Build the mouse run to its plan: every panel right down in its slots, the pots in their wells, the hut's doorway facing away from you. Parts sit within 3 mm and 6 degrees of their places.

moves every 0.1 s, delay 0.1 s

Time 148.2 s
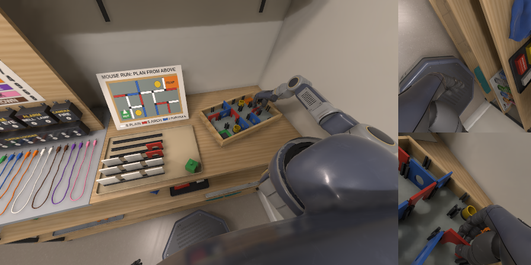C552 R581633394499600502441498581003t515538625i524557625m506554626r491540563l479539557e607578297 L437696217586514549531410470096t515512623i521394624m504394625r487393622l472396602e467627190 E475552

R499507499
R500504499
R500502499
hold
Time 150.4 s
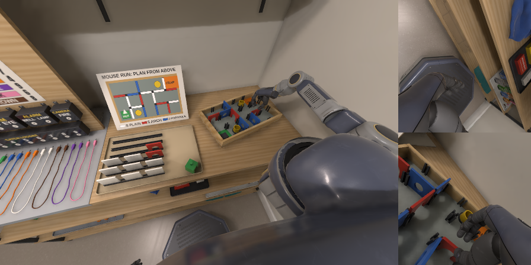C552 R576627392499600502442498582016t515531624i524562625m506563625r491540566l479539560e609574295 L437697217586514549531410470096t515512623i521394624m504394625r487393622l472396602e467627190 E475552

R450499479500504500500e505489493
R442499476500505500500e503485499
R440499474500505500500e500484505
R439499474500505500500
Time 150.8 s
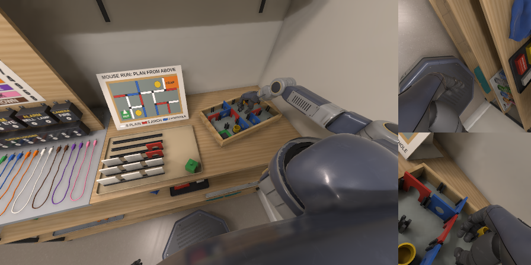C552 R550627380500600502449498586016t515532624i524562625m506563625r491540566l479539560e610568294 L437697217586514549531410470096t515512623i521394624m504394625r487393622l472396602e467628190 E475552

R439499475500505500500
R439500475499505501500
R440500475499505501500e483502529
R440499475500505500500e479504533
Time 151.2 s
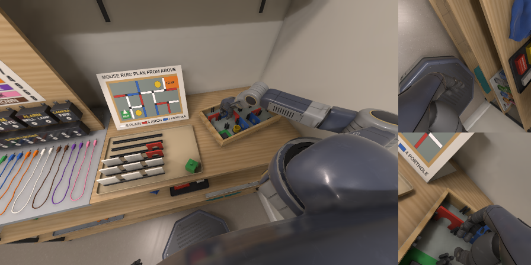C552 R527627370500600501454499589016t515532624i524562625m506563625r491540566l479539560e605567304 L437697217586514549531410470096t515512623i521394624m504394625r487393622l472396602e467627190 E475552

R440499475500505500500e470508538
R440499475499506501500e465511539
R440499475499506501500e455510541
R440499474500505500500e448509540
